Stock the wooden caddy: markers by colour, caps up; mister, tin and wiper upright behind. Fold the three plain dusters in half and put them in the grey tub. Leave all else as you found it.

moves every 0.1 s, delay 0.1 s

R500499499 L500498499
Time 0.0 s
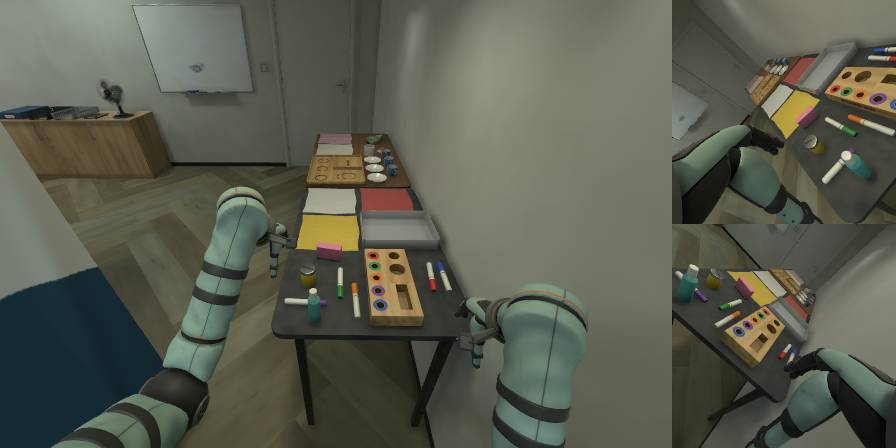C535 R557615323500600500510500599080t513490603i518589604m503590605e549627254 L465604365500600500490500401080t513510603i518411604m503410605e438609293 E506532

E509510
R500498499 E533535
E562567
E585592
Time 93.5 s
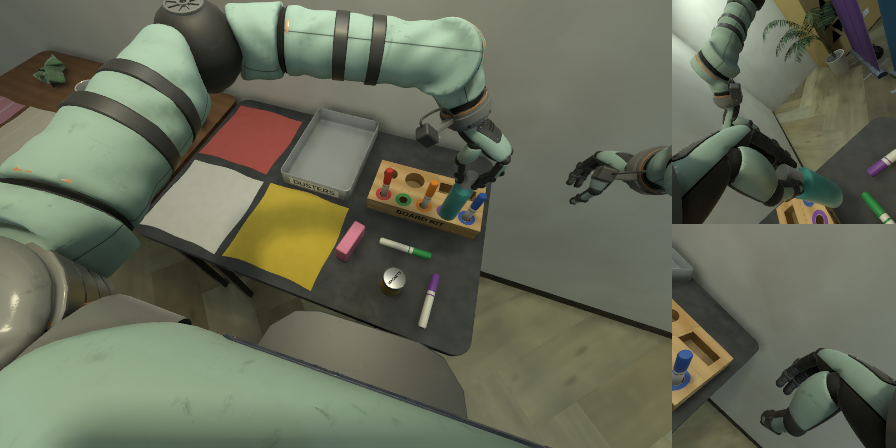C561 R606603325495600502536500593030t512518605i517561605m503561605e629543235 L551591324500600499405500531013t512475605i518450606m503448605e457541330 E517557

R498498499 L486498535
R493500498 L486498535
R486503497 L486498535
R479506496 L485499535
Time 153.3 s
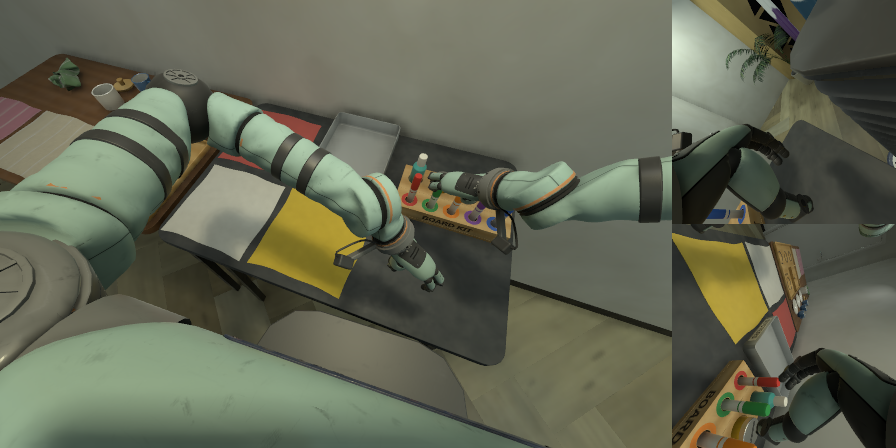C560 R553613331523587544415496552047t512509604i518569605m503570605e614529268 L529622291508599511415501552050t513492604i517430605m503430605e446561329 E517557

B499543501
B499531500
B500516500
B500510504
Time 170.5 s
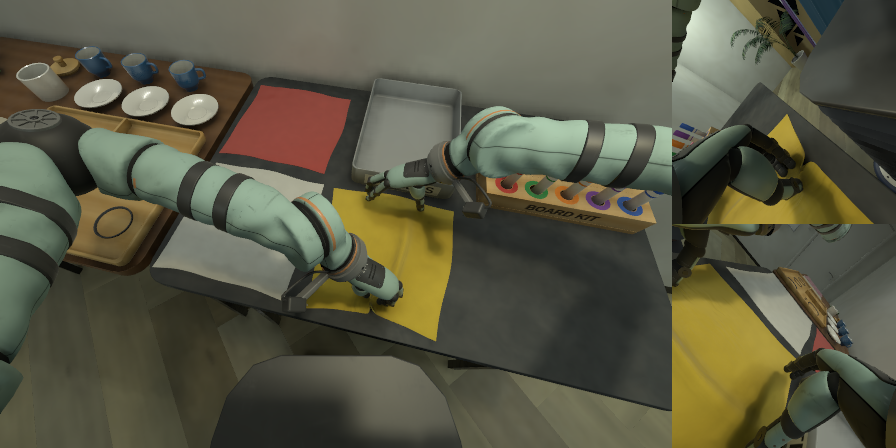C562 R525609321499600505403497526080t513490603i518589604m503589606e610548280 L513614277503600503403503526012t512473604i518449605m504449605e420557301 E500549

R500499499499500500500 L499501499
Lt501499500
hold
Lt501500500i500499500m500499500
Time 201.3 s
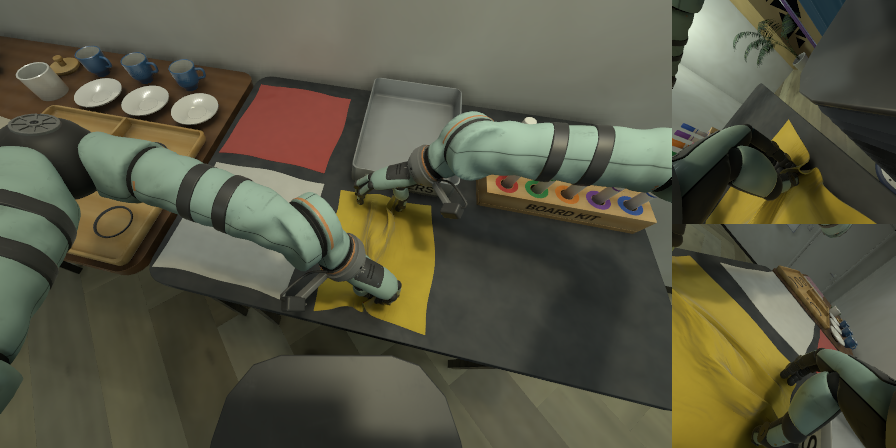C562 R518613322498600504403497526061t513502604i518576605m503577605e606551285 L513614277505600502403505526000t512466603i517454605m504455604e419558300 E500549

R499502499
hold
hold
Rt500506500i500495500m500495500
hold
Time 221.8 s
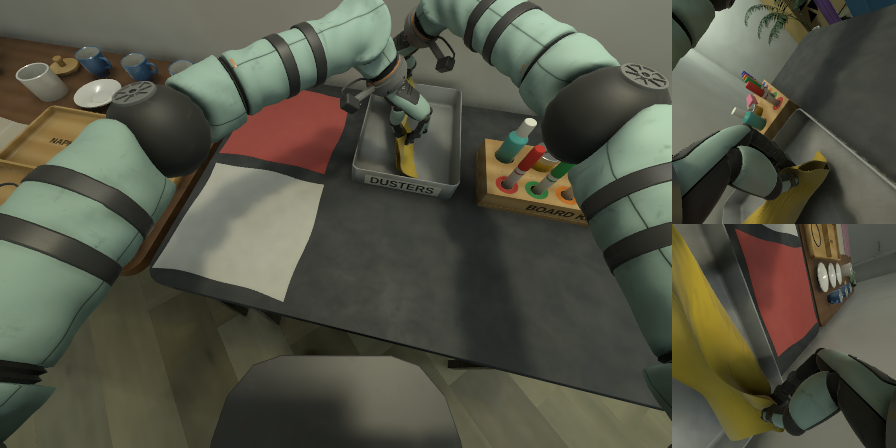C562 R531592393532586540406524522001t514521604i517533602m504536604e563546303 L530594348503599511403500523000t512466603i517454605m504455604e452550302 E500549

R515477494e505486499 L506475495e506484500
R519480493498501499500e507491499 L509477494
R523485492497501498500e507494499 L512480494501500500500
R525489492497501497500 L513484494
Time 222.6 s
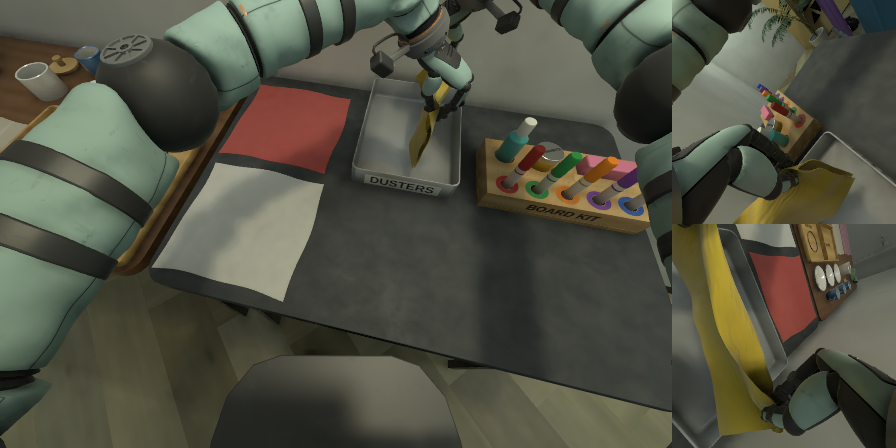C562 R550579388536588533407530522001t514521604i517533602m504536604e574538301 L539578344503599513403500523000t512466603i517454605m504455604e459539301 E500549

R527497491498501498500 L510495498
R527498491498501497500 L509497499501500499500
R526498491498501498500 L509497499
R524498491498501498500 L508497499501500500500
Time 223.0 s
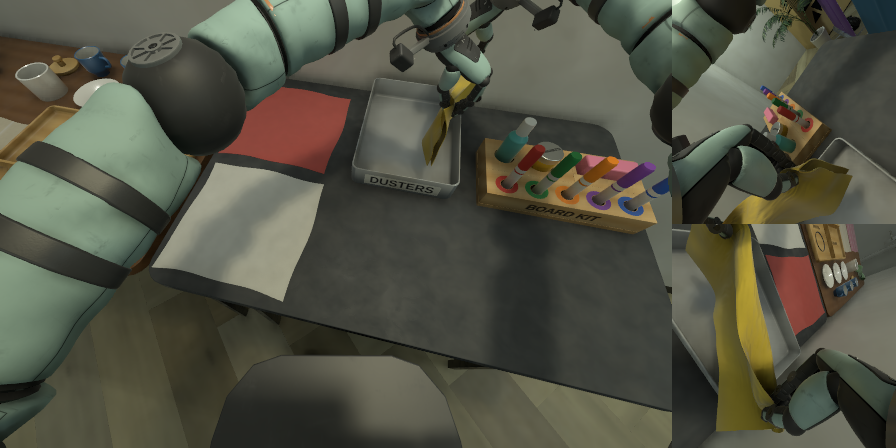C562 R562579385539587529408534521001t514521604i517533602m504536604e581537299 L545576344503599514403500523000t512466603i517454605m504455604e466538298 E500549

R521498492498501498500 L507498498
R517499493498500498500 L505499498i500512495m500503498
R513499494 L503498498
R509498495499500499500 L501498498501499500500
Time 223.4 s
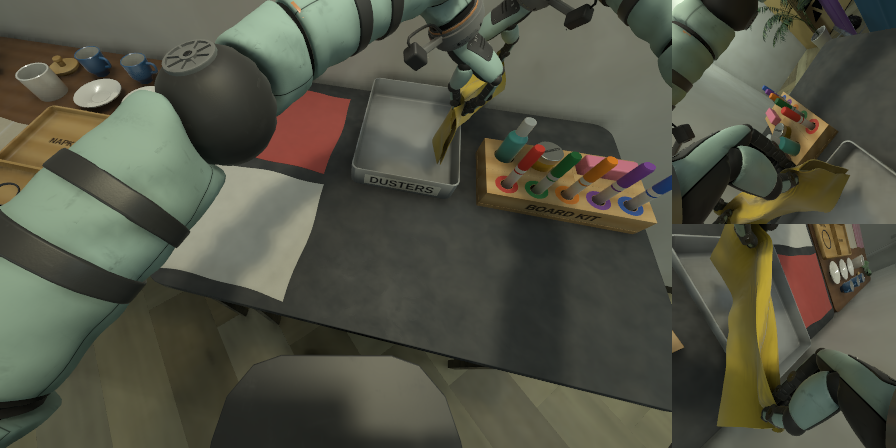C562 R572579382541587526409536521001t514521604i517533602m504536604e586537297 L548576345503599514403500523000t512466603i517454605m504455604e473538295 E500549

R506497496 L500498498
hold
hold
hold
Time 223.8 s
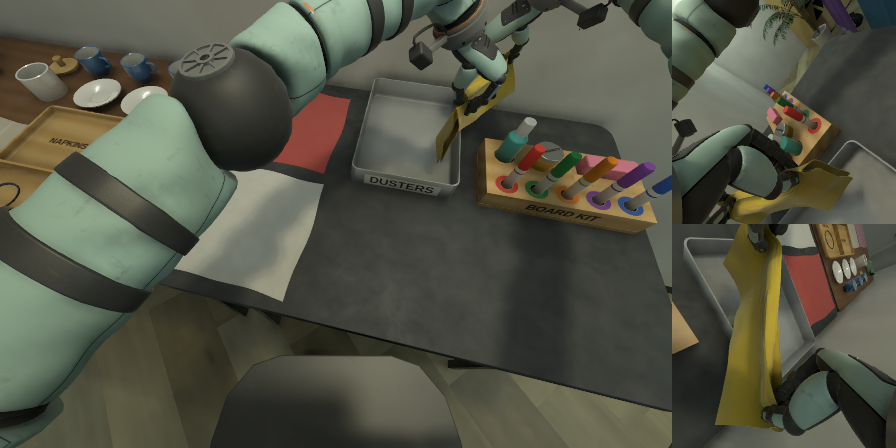C562 R575579382542587526409537521001t514521604i517533602m504536604e587537296 L550576345503599515403500522000t513466603i519454605m504455604e476537293 E500549

hold
hold
R498499499 L497499495
hold
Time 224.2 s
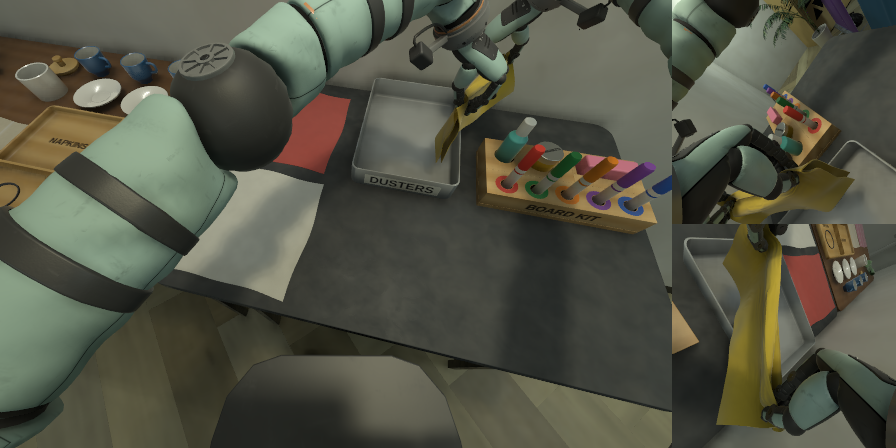C562 R575579382542587525410537521001t514521604i517533602m504536604e587537296 L550576345503599515403500522000t513466603i519454605m504455604e476537293 E500549

hold
hold
hold
hold
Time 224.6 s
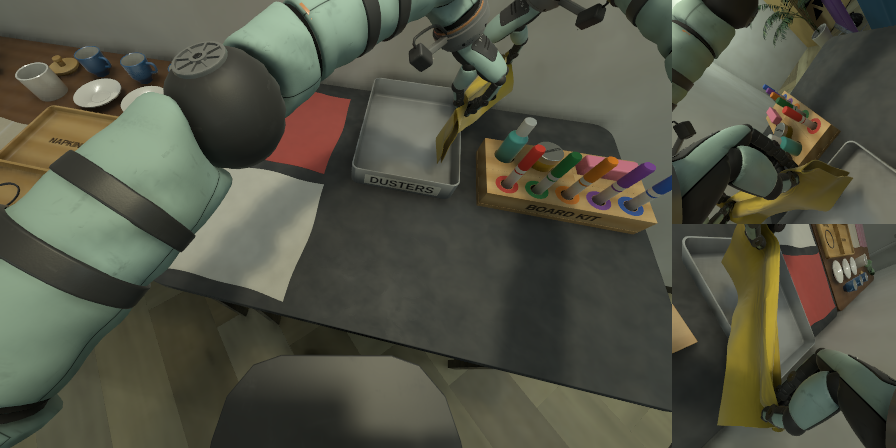C562 R575579382542587525410537521001t514521604i517533602m504536604e587537296 L550576345503599515403500522000t513466603i519455605m504455604e475537294 E500549

L497498497
hold
hold
hold
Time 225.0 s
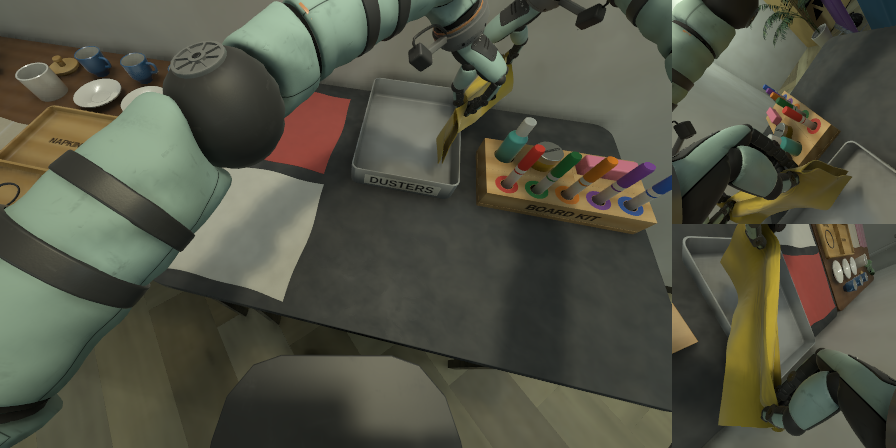C562 R575579382542587525410537521001t514521604i517533602m504536604e587537296 L549576345503599515403500522000t513466603i519455605m504454604e474537294 E500549

hold
hold
hold
hold
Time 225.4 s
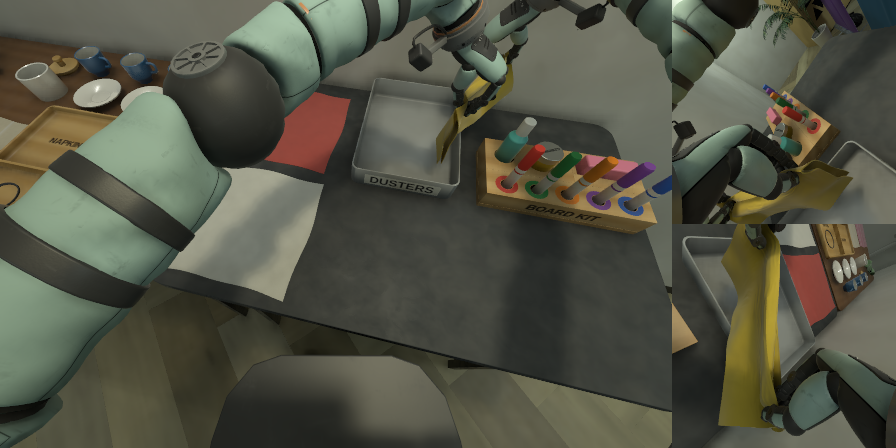C562 R575579382542587525410537521001t514521604i517533602m504536604e587537296 L549576345503599515403500522000t513466603i519455605m504454604e474537294 E500549

R501501497 L499500497502500499500
R503504496 L500503497503500499500
R504508495 L500506497503500499500
R505512495 L501507497504500499500
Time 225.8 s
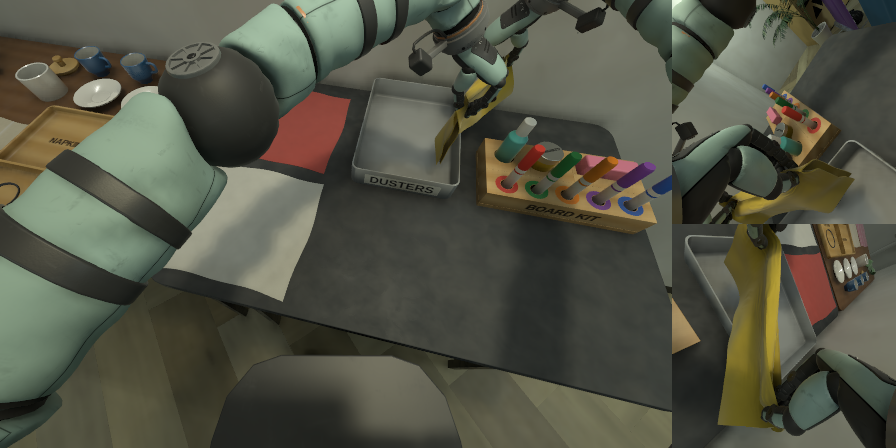C562 R576580381542587525410537521001t514521604i517533602m504536604e588538296 L550577345504598517403500522000t513466603i519455605m504454604e473538295 E500549

R505515495e502506499 L501509497504500499500
R503517495 L500510497
R501518496 L499509497
R499518497 L498510498
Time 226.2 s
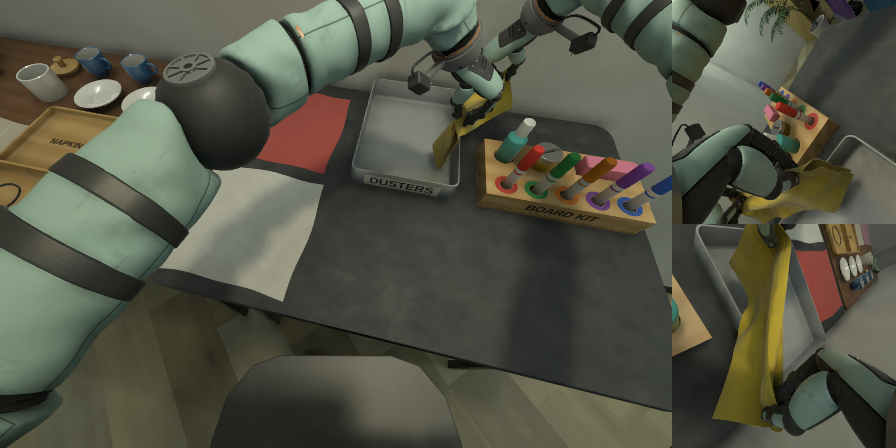C562 R578588380542587526410537521001t514521604i517533602m504536604e591541294 L551582345505598521403500522000t513466603i519455605m504454604e470541297 E500549

R495515499 L497509497
R490511501501500500500 L496508496
R485506502502500499500 L494507495499500500500
R481503503 L492506495
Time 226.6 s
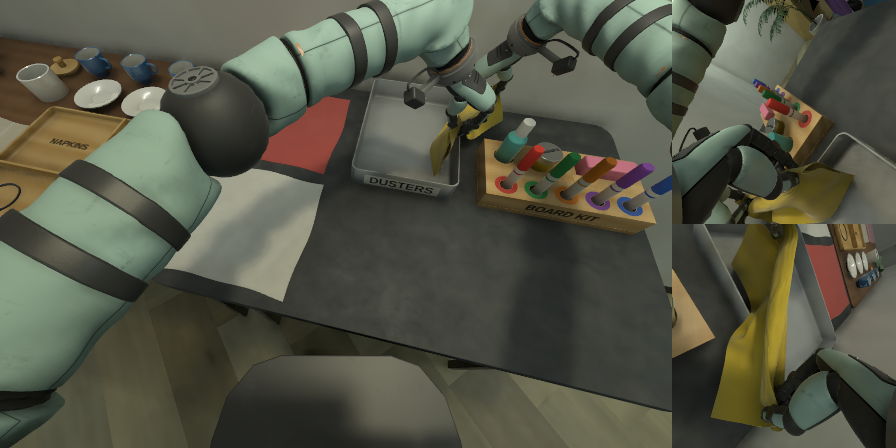C562 R577595381542587526410537521001t514521604i517533602m504536604e590545295 L551587344505598521403500522000t513466603i519455605m504454604e469544297 E500549

R480502504502499500500 L492505495498500500500
R479502504502499500500 L492506495
R480503504502499500500 L491506497498500501500
R480503504502499501500 L490506498498500501500e496502501
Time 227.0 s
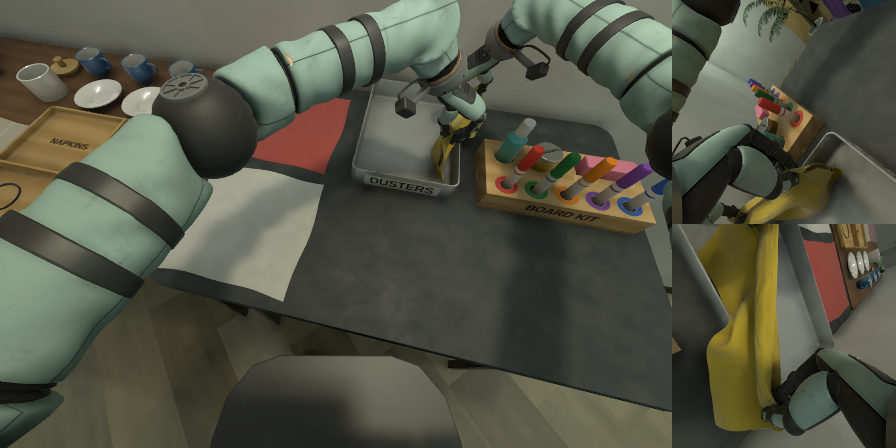C562 R569597383542586528410537521001t514521604i517533602m504536604e586546297 L548590343505598519403500522000t513466603i519455605m504455604e465546299 E500549

R480503503502500501500 L489507499497500500500
R480504503502499501500 L488506500
R482503503502499501500 L489505499498500501500
R485502502 L491504499m500503499
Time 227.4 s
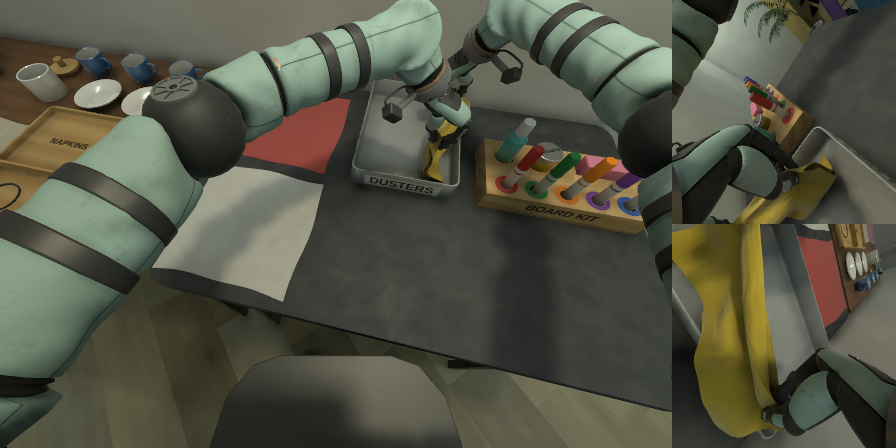C562 R560600386540586531409535521001t514521604i517533602m504536604e581548299 L544594343504599516403500522000t513466603i519455605m504455604e462548300 E500549

R489501500501500500500 L494503499499500500500
R493500499 L495501498499500500500
R496499499501500501500
hold
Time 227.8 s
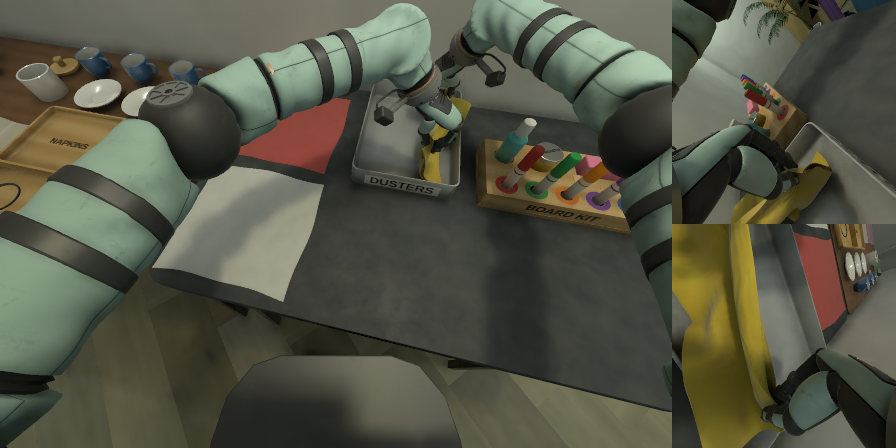C562 R555601387540586532409535521001t514521604i517533602m504536604e578549300 L542596343503599513403500523000t513466603i519455605m504455604e460549300 E500549

L499499499
hold
hold
hold
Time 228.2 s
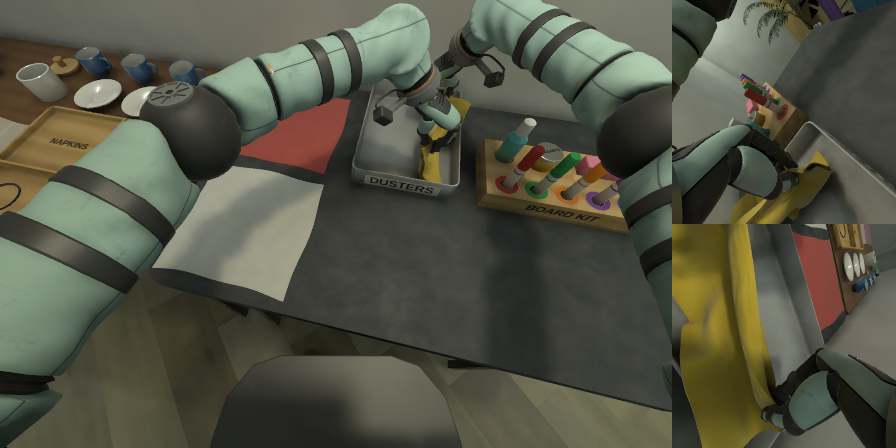C562 R555601387539586532408534521001t514521604i517533602m504536604e578549300 L541596343503599513403500523000t513466603i519455605m504455604e461549300 E500549

hold
hold
L499498499
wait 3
R496500498 L496500499
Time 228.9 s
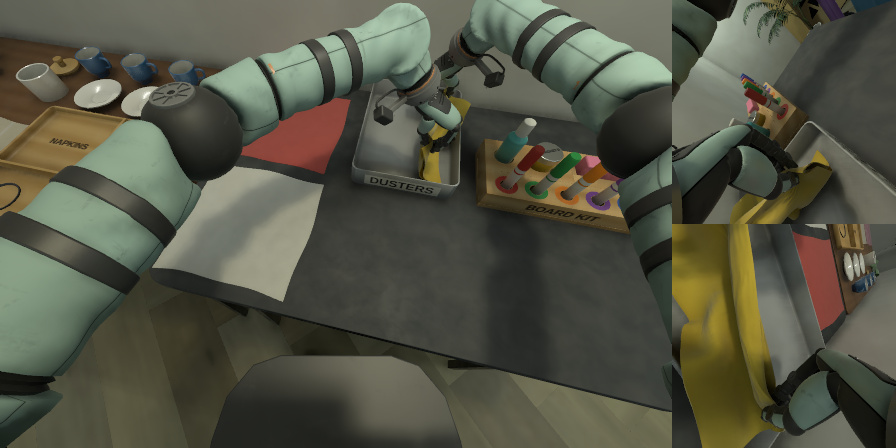C562 R555601387539586532408534521001t514521604i517533602m504536604e578549300 L542596344503599513403500523000t513466603i519455605m504455604e461549300 E500549

R493502499501500501500 L493503499
R491505500501500502500 L490506500
R489506500502499502500 L488508501499500500500
R488507500502499503500 L487509501
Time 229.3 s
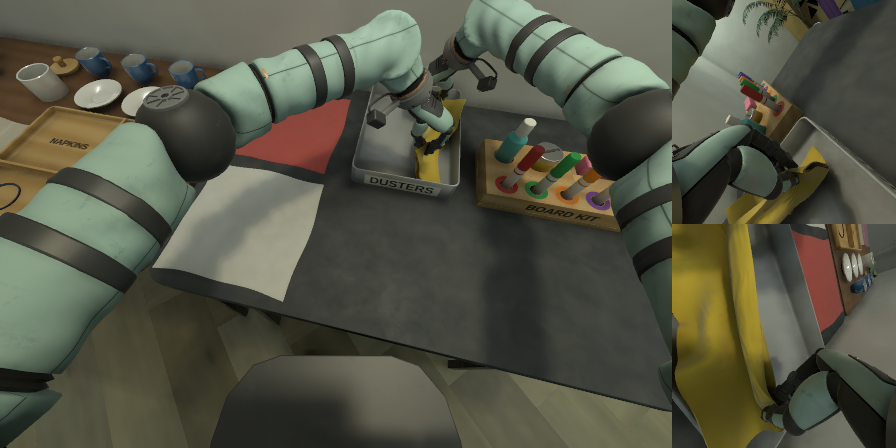C562 R552603388537587533408532522001t514521604i517533602m504536604e576550300 L539599344503599513403500523000t513466603i519455605m504455604e459550301 E500549

R487507500502500503500 L487509501
R487506500502500503500 L486508501499500500500
R487505500502500504500 L486508501
R487504500502500505500 L486508501499500501500
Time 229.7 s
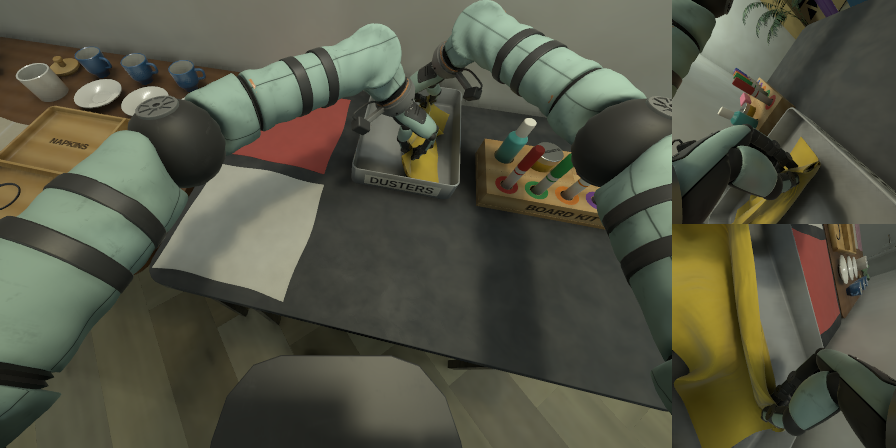C562 R547607389533587536406527522001t514521604i517533602m504536604e574553300 L533603345503599511403500522000t513466603i519455605m504456604e455553301 E500549

R487503500502500505500 L486509501
R486503501503499505500 L487508501
R486503501503499505500 L487507501499500500500
R487501500503500505500 L487506501
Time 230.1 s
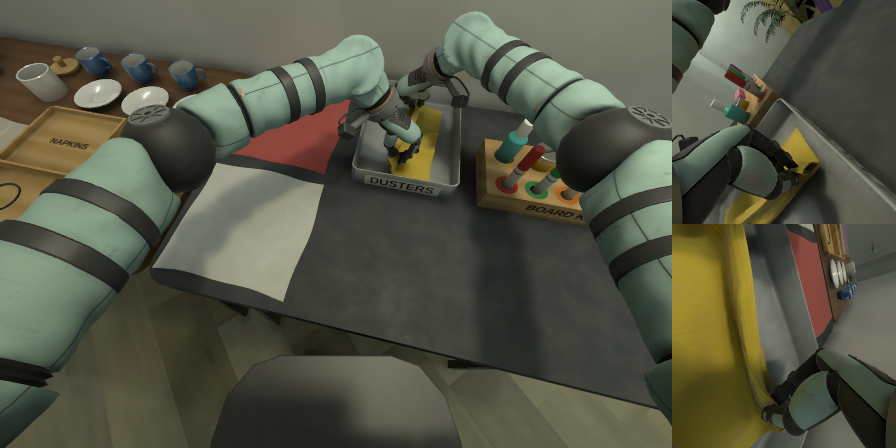C562 R541610391526588539404518522001t514521604i517533602m504536604e572556301 L528608347502599511403500523000t513466603i519455605m504455604e451556302 E500549

R488501499503500505500t500516496 L489505501
R491500499502500504500 L492504500
R493499499501500503500e492500502 L494502500
hold
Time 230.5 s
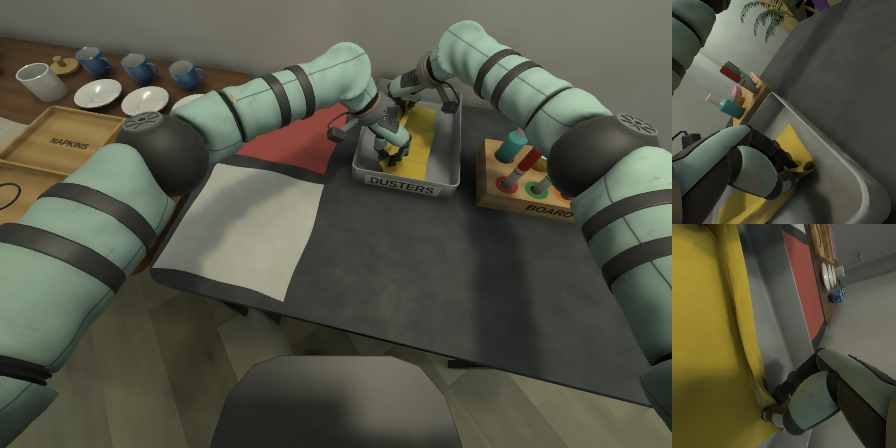C562 R536611391520589542403511522001t514521604i517534602m504536604e571558301 L524611348502599510403500523000t513466603i519455605m504455604e448558302 E500549

hold
L499498498
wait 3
R499499498t500514496i499497498m500499498 L499499498t501490496i498509496m500501499
R498500498t499505498i501512503m500512501 L499500498t500501499i499498499m500493500
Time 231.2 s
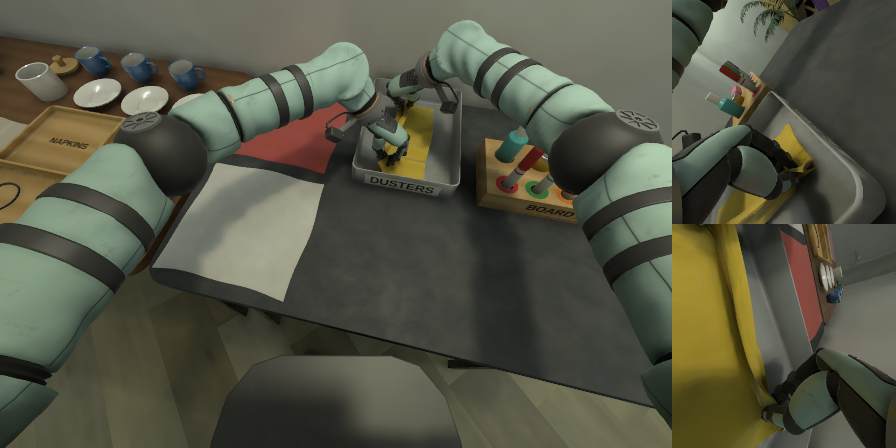C562 R536611392519589542403510523001t514522604i517534602m504536604e570557301 L524611348502599510403500523000t513466603i519455605m504455604e448559302 E500549

R497499498t499495500i501525504m500524502 L497500499t500515501i499486500m500484501
R496498498t499490500i500530502m500526502 L496498499t500519501i500483500m500483501
R494495498i499521500m500516500 L496495499t500518501i500484500m500487501
R494492498i499512499m500510499 L496493499t500510500i500492500e499495501
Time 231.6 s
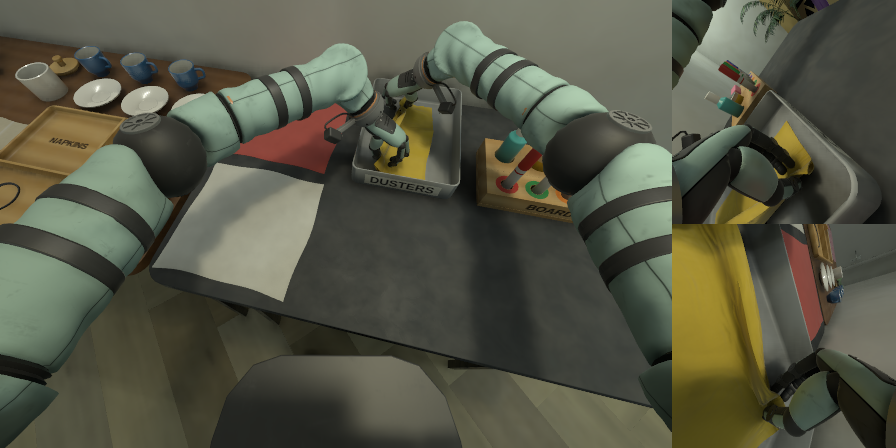C562 R535611392519589542403510522023t513519604i519554606m503556606e569558301 L523611348502599510403500523020t513476604i518444605m504443605e447559302 E500549

R494489498 L495490499t500504500e498493501
R495486498 L495487499
R496483498 L497483499
R497481498 L498481499
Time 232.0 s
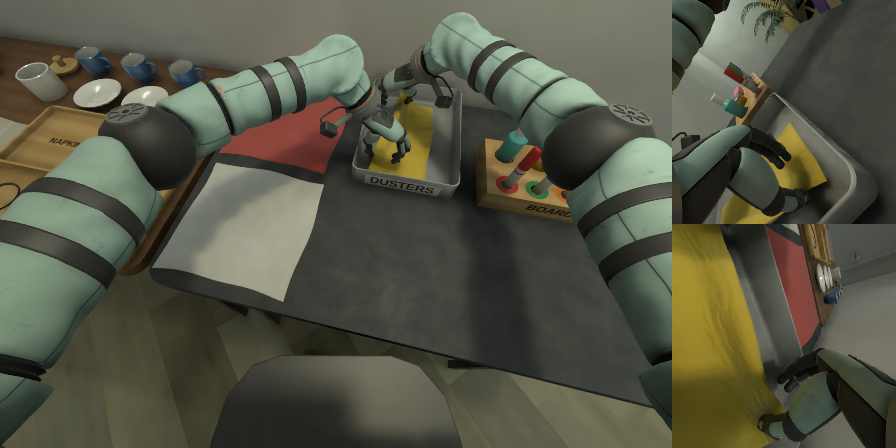C562 R532608392519589542403511522040t513513604i518566605m503566605e568556301 L521608348502599510403500523036t513485604i518436605m504436605e445556302 E500549

R498479497 L498480499
R499478497 L498480498
R500481497 L499481498
R500484497 L500484498
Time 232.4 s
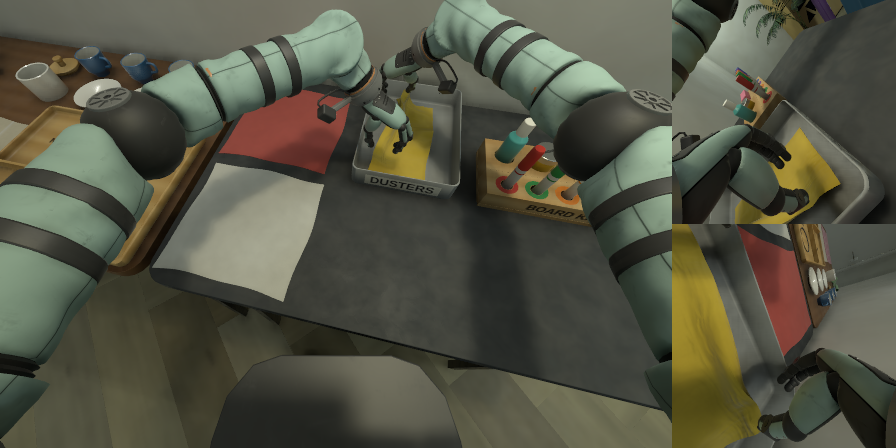C562 R532600392519589542403511523041t513512604i518566605m503566605e569552302 L521600348502599510403500523036t512486604i518436605m504436605e443552303 E500549

R500490498 L499491498
L499496499
hold
hold
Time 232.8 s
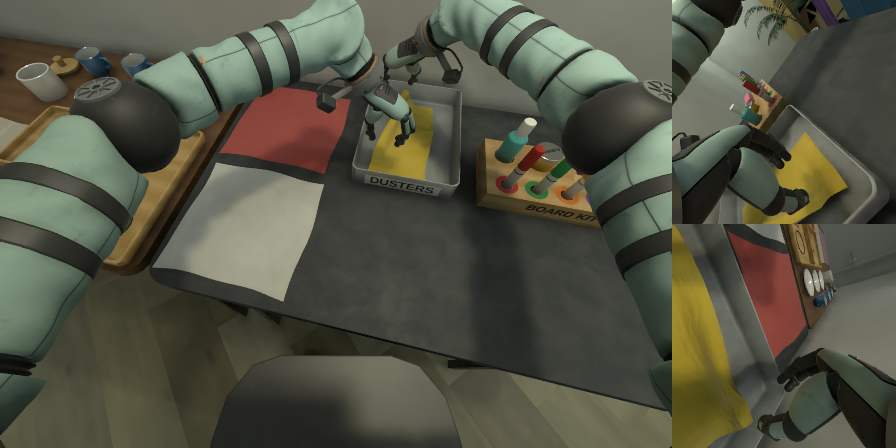C562 R532596393519589542403511522041t513512604i518566605m503566605e569550302 L521596348502599510403500523036t512486604i518436605m504436605e443550303 E500549

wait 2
R500498497
L500498499
R500498497
hold
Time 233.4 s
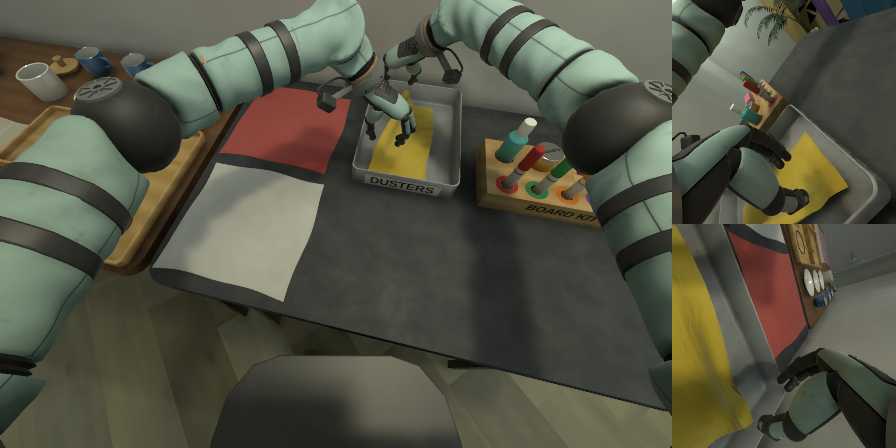C562 R532596392519589542403511522041t513512604i518566605m503566605e570550302 L521596348502599510403500523036t512486604i518436605m504436605e444550303 E500549

hold
hold
R504499497501500501500t500506500i500495500m500495500 L494496495t500505500i500495500m500494500
R509501497501500503500 L488494492t500511500i500489500m500489500
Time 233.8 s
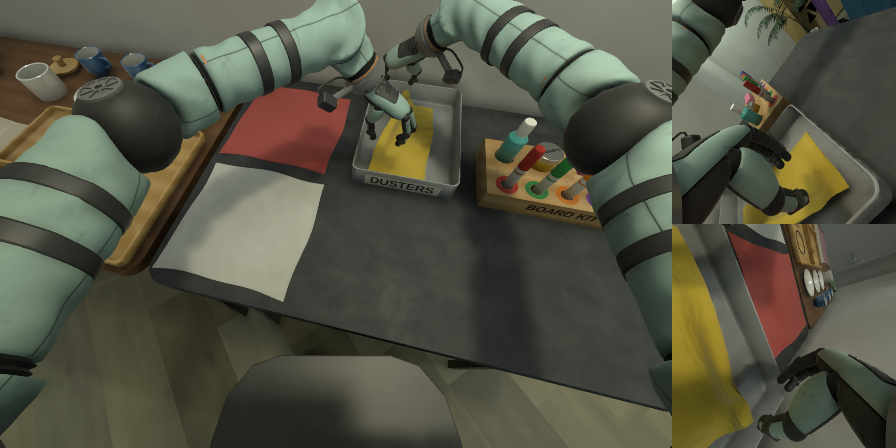C562 R532596392519589542403510522040t513513604i518566605m503566605e570550302 L521596348502599510403500523037t512486604i518436605m504436605e444550303 E500549

R511502498500500504500m500495500 L483493488t500516500i500484500m500484500
R512502498500500503500t500504500i500496500m500495500 L479493484t500517500i500482500m500482500
R512502497500500503500i500496500m500495500 L474495480t500516499i500485499m500484500e467496498
R512502497501500504500t500503500i500496500m500495500 L471497478499500500500e465496496
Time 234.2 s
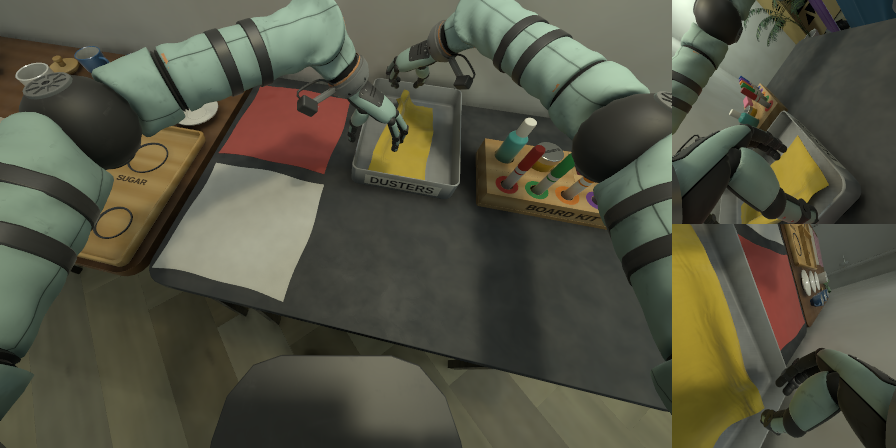C562 R537598392515589542403505522028t513519604i518560605m503559605e574552301 L513593343502599510403500522073t512503605i518416606m503418606e433549303 E500549

R510505498501500503500t500503500i500496500m500495500 L470499477498500500500e465499493
R509507498500500502500t500503500i500496500m500495500 L470500476
R506509498500500502500t500503500i500496500m500495500 L469501476498500501500
R504510498t499503500i500496500m500495500 L469501476
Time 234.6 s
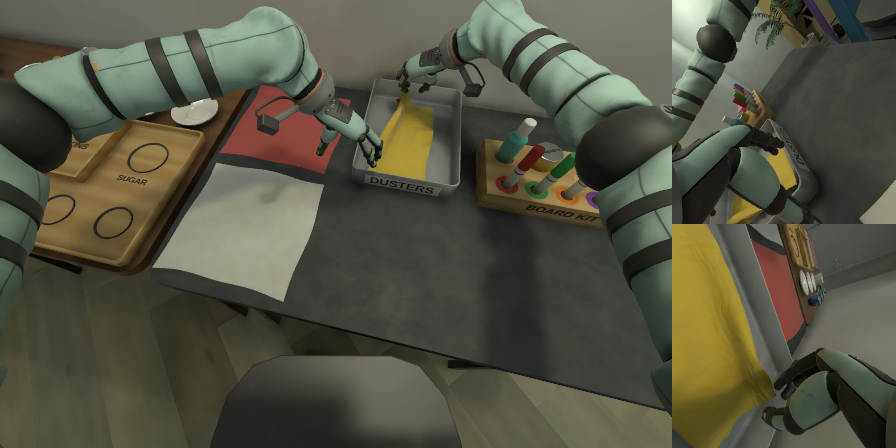C562 R542601392511590542403501522019t513522604i518555605m503553605e576555300 L500593333502600510402500522080t512510603i518411604m503411605e416547300 E500549

R501511498t499503500i500496500m500495500 L470500477498501500500
R498511498t500504500i500496500 L470500477497501500500
R495510498t500504500i500496500 L470500476
R493508499501500500500t500504500i500497500 L470501476498500501500
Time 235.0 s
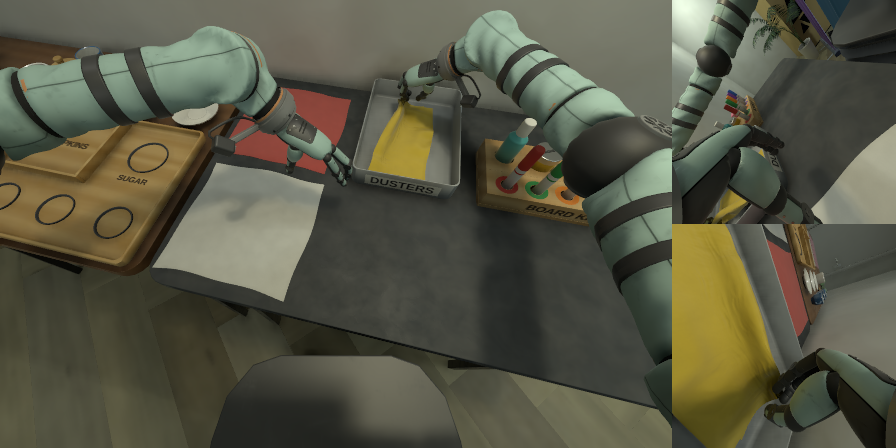C562 R542606393510590543403500522012t513525604i518551605m503548605e575558300 L488594324502600508403500522080t512510603i518411604m503411605e401547294 E500549

R490505499t500504500 L470501476
R489504499501500500500t500504500 L471501476
R488503500t500503499i500497499m500498499 L472504476498501500500
R489502500t500501500i500499500m501500500 L472507476e477497478
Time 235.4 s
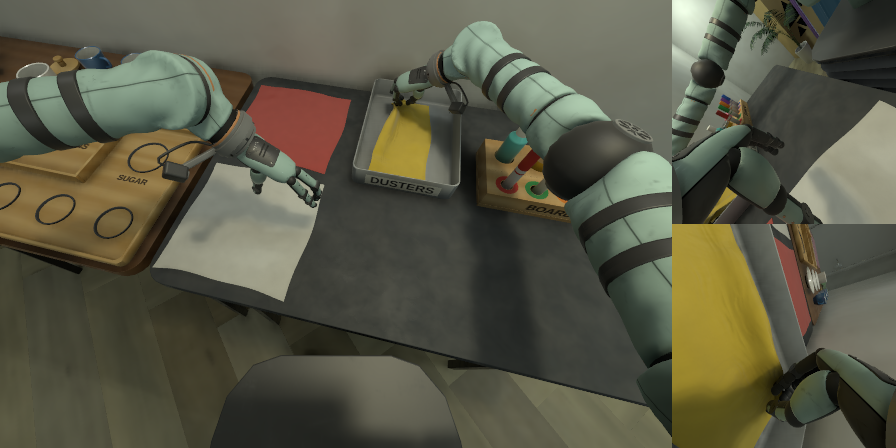C562 R538610394510589544403500522005t513530604i518548605m503547605e571560300 L474595313502600507403500522080t512510603i518411604m503411605e389546285 E500549

R490501499t500502499i500498499m500499499 L473509476498501500500
R492500499t501507498i499496499m500498499 L475511476498501500500
R496499498t501512496i499493497m500496498 L477512477498501500500
Rt501511496 L479511479499501500500
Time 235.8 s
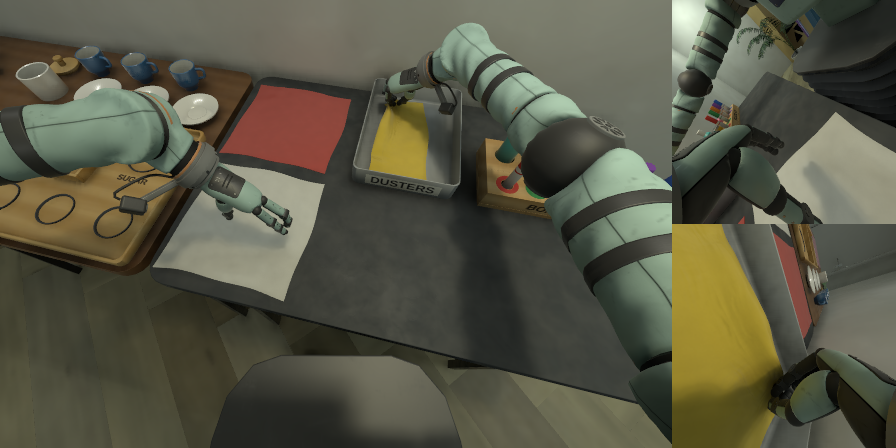C562 R534611395510589544402500522000t513534603i517544604m503545604e564560301 L462600303503600505403501524080t512510603i518411604m503411605e378544274 E500549

Rt499496502i500504501m500503501 L482510481499502500500
Rm500504502 L485509483
Rt500495502i501504502 L487507486499501500500
L488506488
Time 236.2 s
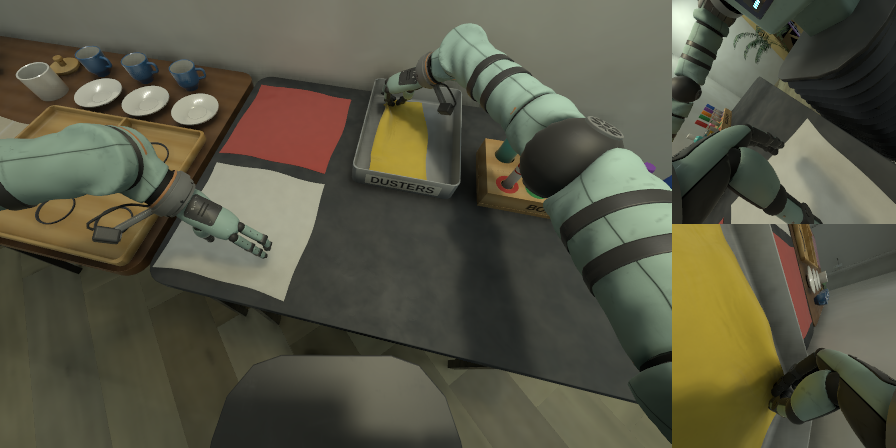C562 R534611395510589544402500522001t512533604i517547605m504547605e564560302 L454605295503600504403502525080t512510603i518411604m503411605e372544265 E500549

Ri501502501 L491504491
L494502493
R501498497i500501500 L497501496
hold
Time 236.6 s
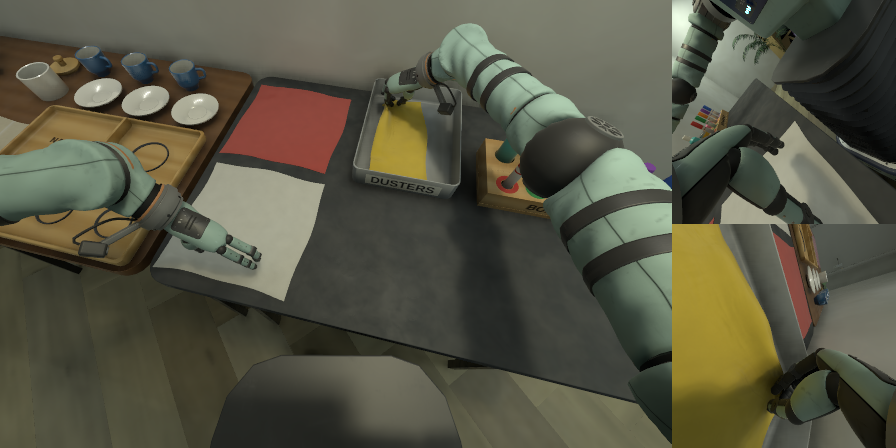C562 R534611395510589544402500522004t513531604i518548606m504547605e564560302 L451607292503600503403502526080t512510603i518411604m503411605e370543260 E500549

hold
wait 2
Ri499500500
R501498497i499499500 L502499499
R502498497
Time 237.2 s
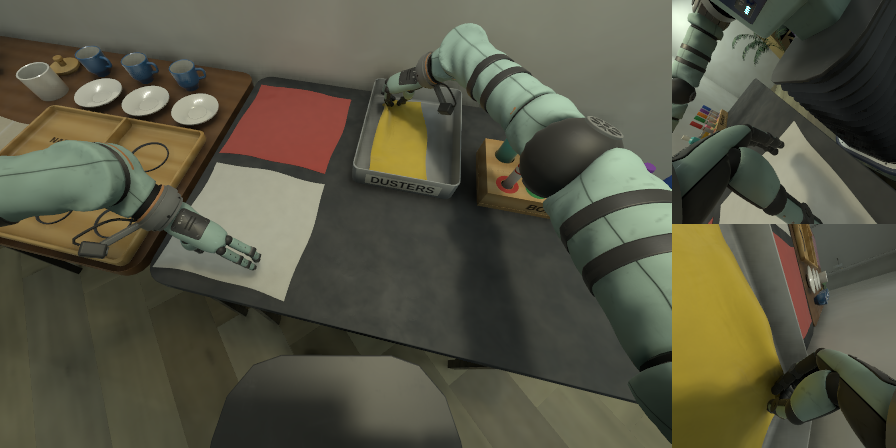C562 R534611395510589544403500522004t513531604i518549606m504547605e564560302 L451607292503600503403502526080t512510603i518411604m503411605e370543260 E500549

R501498497501500500500
hold
hold
Ri501500499
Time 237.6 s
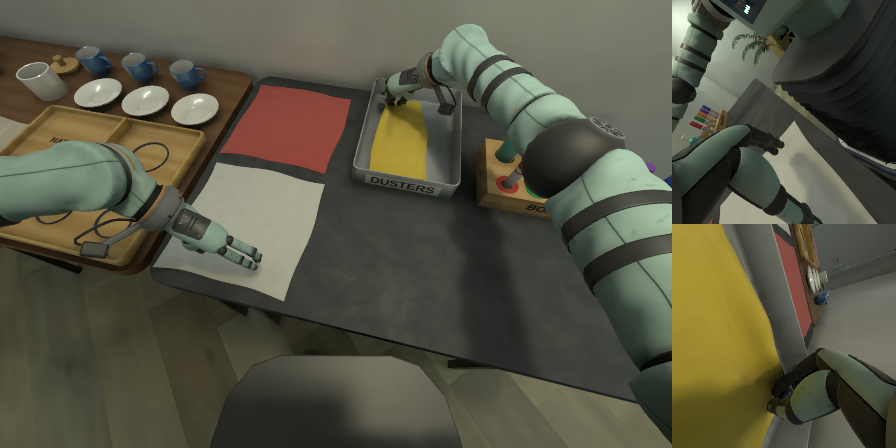C562 R534611395510589544402500522003t513531604i517548606m504547605e564560302 L451607292503600503403502526080t512510603i518411604m503411605e370543260 E500549

hold
R501497496t500498500i501502500m500502500
R501491496t500492500i500508500m500508500 L501503499
R501483495t500487500i500513501m500513500 L501509499
R502476495499500500500t500483500i500517500m500517500 L501512499
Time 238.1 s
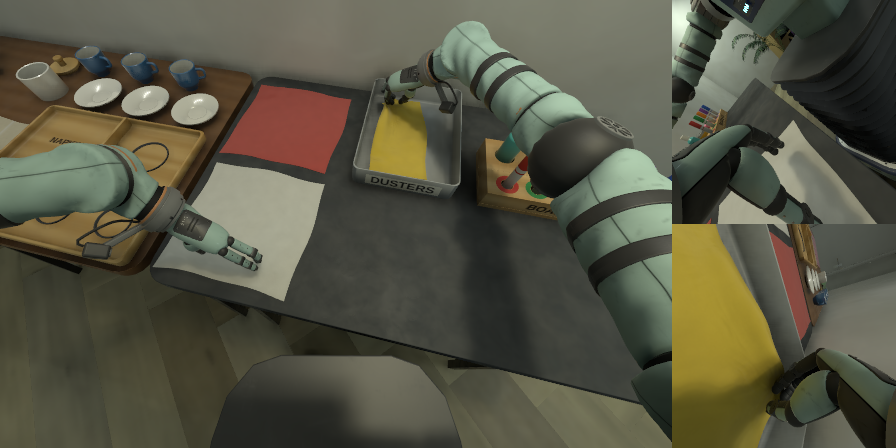C562 R534609395510589544403500522011t513527604i518551605m504552605e566560301 L451609292503600503403502526080t512510603i518411604m503411605e370544260 E500549

R502471494t500482500i500518500m500518500e509484501 L501512499500500500500
R496467490498500501500t500481500i500518500m500518500e513481500 L500509499
R488467484497500501500t500481500i500518500m500518500 L500506499
R478477478496500501500t501483499i500515500m500518500 L500503499
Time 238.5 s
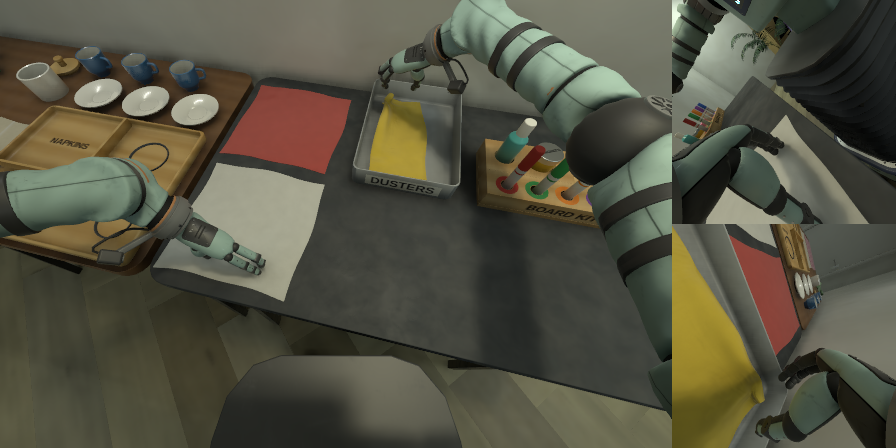C562 R534598393510590543403500523049t512509605i518571605m503571605e573553301 L451614292503600503403503526080t512510603i518411604m503411605e370547261 E500549

R470488475496500501500t500486498i500510499m500514499
R467495473495500501500i500507499m500508500
R466497473495500502500m500503500 Lt501500500
R465498474495499502500
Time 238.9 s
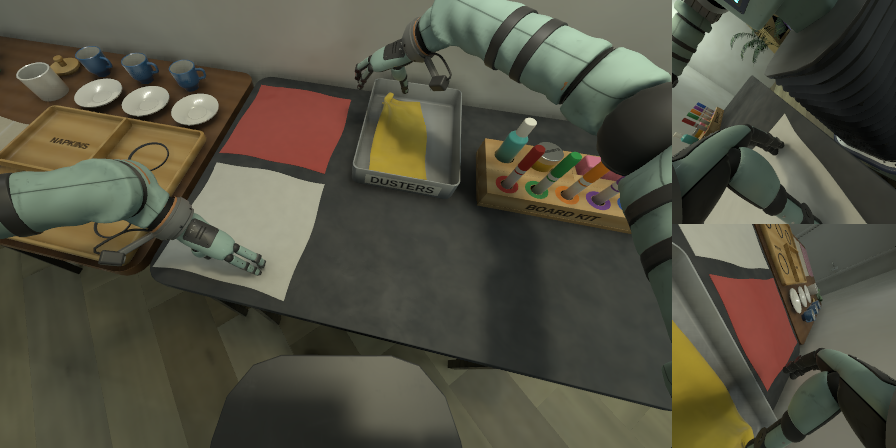C562 R520592381509593537403501523080t513490603i518587605m503590605e578548300 L451614292503600503403502526080t512510603i518411604m503410605e370548261 E500549

R465499474495499501500
R466499473495500501500
R466497473495500502500e489492503
R467499474495500502500
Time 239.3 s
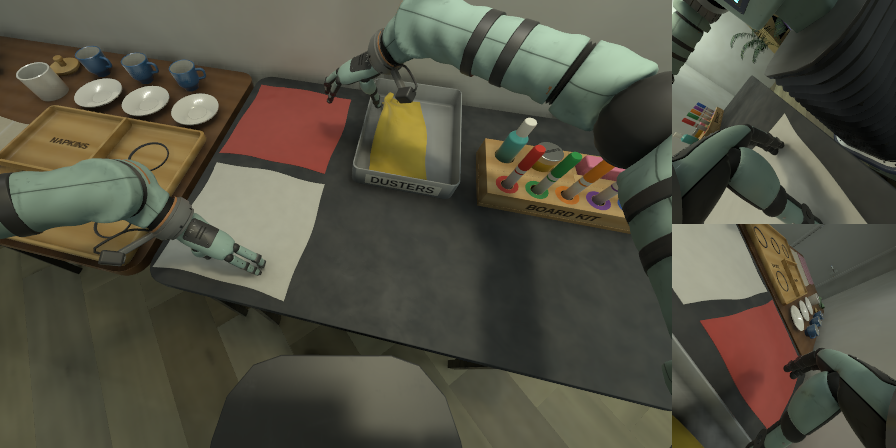C562 R504592370507595530403500523080t512489603i518589604m503590605e576546301 L451614292503600503403502526080t512510603i518411604m504410605e370548261 E500549

R466500474495500501500
R466503474495500501500
R466505475495500502500
R466509476494500503500
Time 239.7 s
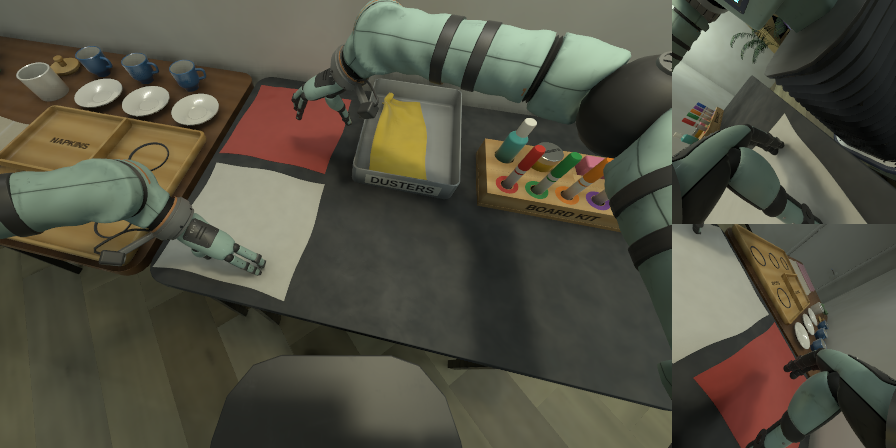C562 R489594359506597523403500523080t512489603i518589604m503590605e569543303 L451615292503600503403502526080t512510603i518411604m504410605e370548261 E500549

R467511478494501503500
R469511478495501502500 Lt501501500
R470511479495501502500
R472511481495501502500
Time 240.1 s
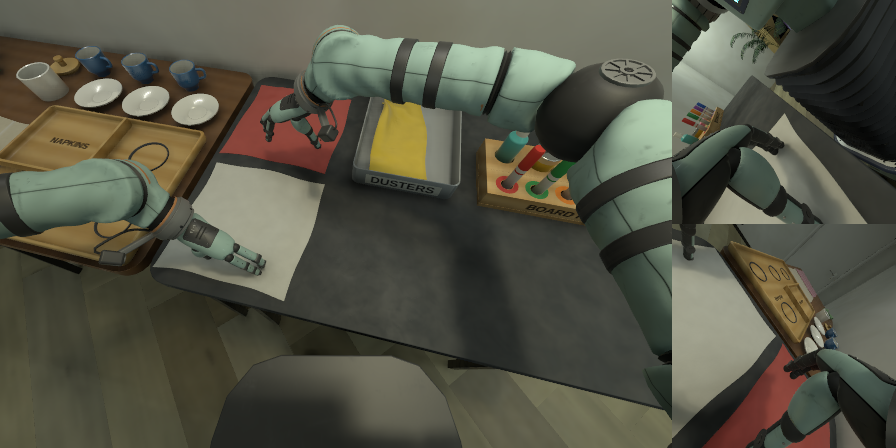C562 R474599349503599514403499524080t512489603i518589604m503590605e561546304 L451615292503600503403502526080t513510603i518411604m504410605e370548261 E500549

R475510482496500502500e480505500
R478508484497500502500 Lt502501499
R481506486497501502500
R484505488497501502500
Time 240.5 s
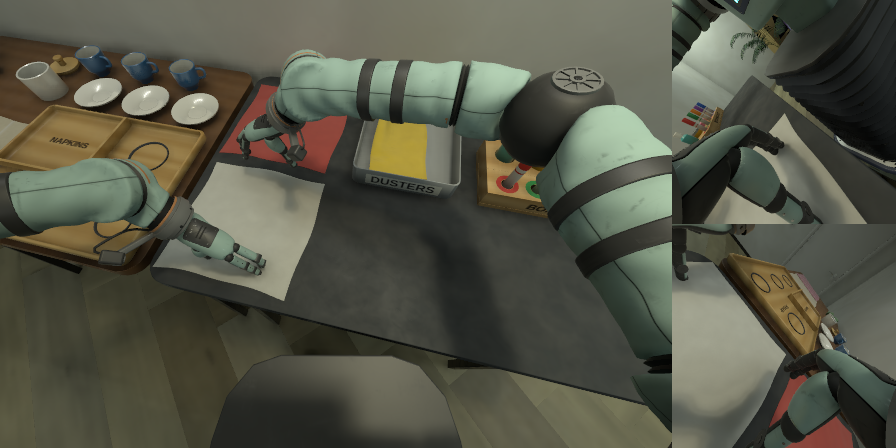C562 R463604341500600508403498525080t512489603i518589604m503590605e552548304 L451614292503600503403502526080t513510603i518411604m504410605e370548261 E500549

R486504489498500501500
R490503491499500501500
R492502493499500501500
Lm500501500
